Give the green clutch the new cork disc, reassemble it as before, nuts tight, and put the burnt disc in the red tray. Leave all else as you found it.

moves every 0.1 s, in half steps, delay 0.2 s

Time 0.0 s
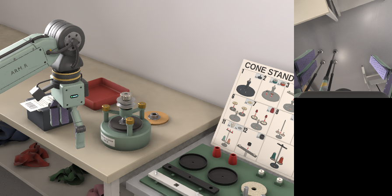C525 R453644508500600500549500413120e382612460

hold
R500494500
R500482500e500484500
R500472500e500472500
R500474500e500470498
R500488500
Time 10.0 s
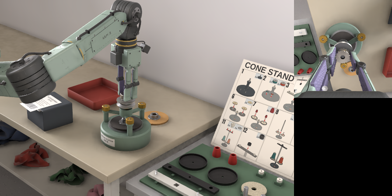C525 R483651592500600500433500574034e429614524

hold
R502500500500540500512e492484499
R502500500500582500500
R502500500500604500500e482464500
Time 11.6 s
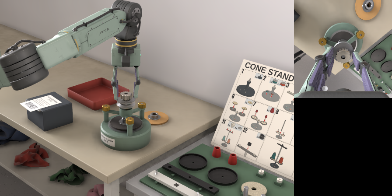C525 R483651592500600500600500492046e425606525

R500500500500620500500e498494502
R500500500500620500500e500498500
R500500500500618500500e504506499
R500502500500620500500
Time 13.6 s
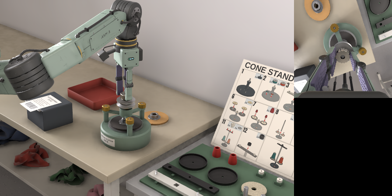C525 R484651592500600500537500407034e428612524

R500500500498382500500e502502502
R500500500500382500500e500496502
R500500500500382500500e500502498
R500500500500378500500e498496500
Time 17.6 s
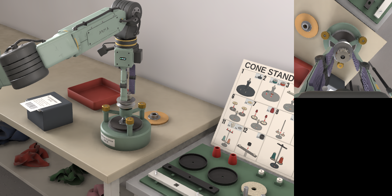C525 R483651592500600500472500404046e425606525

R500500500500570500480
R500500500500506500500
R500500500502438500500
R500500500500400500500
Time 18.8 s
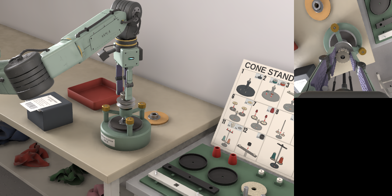C525 R484651592500600500538500407034e428612524

R500500500500382500500e502504500
R500500500500382500500e498494500
R500500500500380500500e502504500
R500500500500382500500e498496500
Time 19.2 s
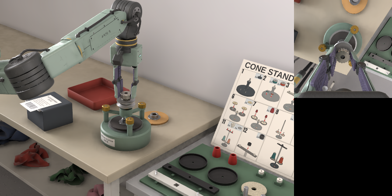C525 R484651592500600500598500480034e428612524

R500500500500380500500e500502500
R500500500500382500500e498496500
R500500498500378500500e502506500
R500500498500380500500e498498498
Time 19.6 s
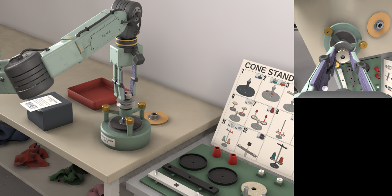C525 R484651592500600500578500563034e428612524

R500500498500382500500e502504500
R500500498500380498500e498500498
R500500498500384500500e502504500
R500500498500400500500
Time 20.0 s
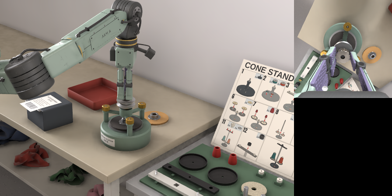C525 R483651592500600500500500600034e428612524

R500500498500422500500e510524499
R500500498500456500500
hold
R502500500500498500500
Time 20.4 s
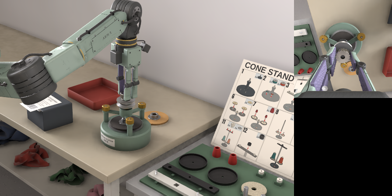C525 R483651592500600500433500574034e429615524

hold
R502500498500506500512
R500500498500540500500e492484499
R500500498500578500500e486470500
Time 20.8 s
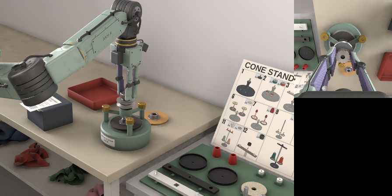C525 R483651592500600500428500569034e430616524

R500500502500602500500e482460502
R500500502500616500500
R500500500500618500500e478456505
R500500498500620500500e488478502
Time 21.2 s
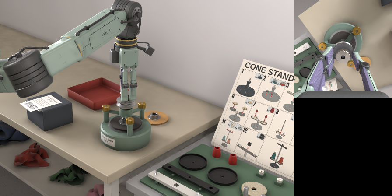C525 R483651592500600500479500598047e427610524

R500498500500618498500
R500500502500620500500e502506498
R500500500500618500500
R502500500500618500500e502506498
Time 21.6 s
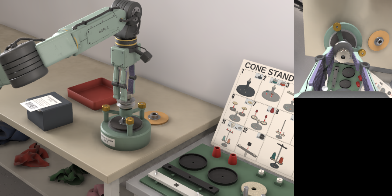C525 R483651592500600500554500584047e424605525

R500500500500620500500e502506498
R500500500500620500500e500504498
R500500500500620500500e502504500
R500500500500618500500
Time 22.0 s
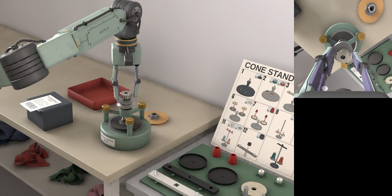C525 R483651592500600500600500501047e425606525

R500500500500618500500e500500500
R500500500500620500500
R500500500500618500500e502506498
R500500500500618500500
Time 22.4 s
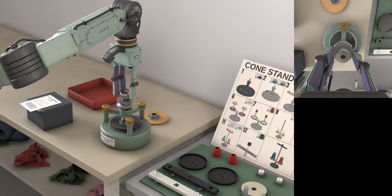C525 R483651592500600500565500424047e425605525

R500500500502620500500e502504500
R500500500500618500500e500500500
R500500500500618500500e502504500
R500500500500618500500e502506498
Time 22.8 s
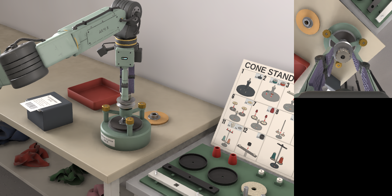C525 R483650592500600500492500400047e425605525

R500500500500598500500e504510498
R500500500500568500480
R500500500500504500500
R500500500500440500500
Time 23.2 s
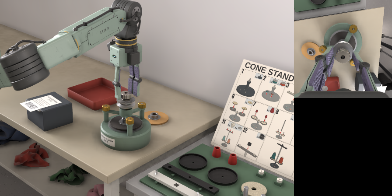C525 R483651592500600500418500442047e425606525

R500500500500400500500e516536496
R500500500500384500500e512526498
R500500500500382500500e504508499
R500500500500378500500e502504500
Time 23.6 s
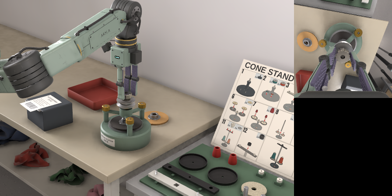C525 R483650592500600500451500413035e427611524

R500500500500378500500e500498500
R500500500500378500500e500500500
R500500500500380500500e498496500
R500500500500380500500e502502502
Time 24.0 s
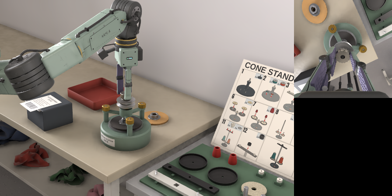C525 R483650592500600500537500407034e428612524

R500500500500380500500e500500500
R500500500500382500500e502502502
R500500500500382500500e500496502
R500498500500382500500e500500500
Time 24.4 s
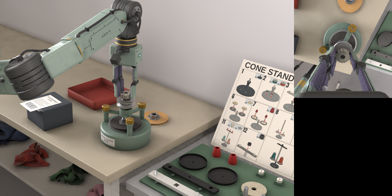C525 R484650592500600500596500470034e428612524

R500498500500380500500e500496502
R500498500500380500500e500500500
R500498500500378498500e498496500
R500498500500380498500e500500500
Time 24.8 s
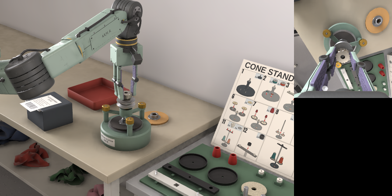C525 R484650592500600500584500555034e428612524

R500496498500380500500e500498500
R500496498500382500500e502504500
R500496498500382498500e498498500
R500498500500386498490e504510499
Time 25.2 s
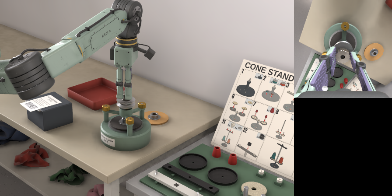C525 R484650592500600500510500599034e428612524

R500498500500400500500e510520501
R500500500500422500500
R500500500500454500500
hold
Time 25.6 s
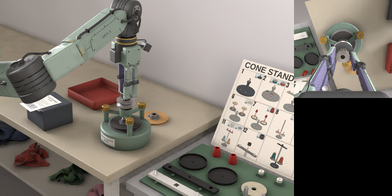C525 R483650592500600500438500578034e429614524

hold
hold
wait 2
R500488500
R502476502e501480508
